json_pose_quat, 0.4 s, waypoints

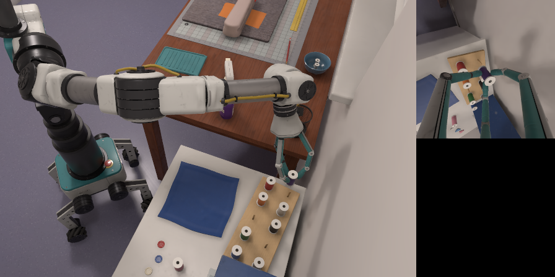R 616 -651 125, -2 -52 -86, 1 -86 52, 24, tips 0 -17 199, 18 10 199, -16 9 199. Base. Camera 220 -937 971, 23 50 -84, 91 -41 1
{"arm": {"position": [0.616, -0.651, 0.125], "rotation": [0.267, 0.964, 0.001, -0.011], "gripper": 0.024, "thumb": [0.000, -0.017, 0.199], "index": [0.018, 0.010, 0.199], "middle": [-0.016, 0.009, 0.199]}, "base": [0.000, 0.000, 0.000]}

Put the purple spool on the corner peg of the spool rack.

{"arm": {"position": [0.619, -0.669, 0.091], "rotation": [0.249, 0.968, 0.002, -0.016], "gripper": 0.009, "thumb": [0.000, -0.015, 0.198], "index": [0.000, 0.006, 0.194], "middle": [0.001, 0.005, 0.194]}}
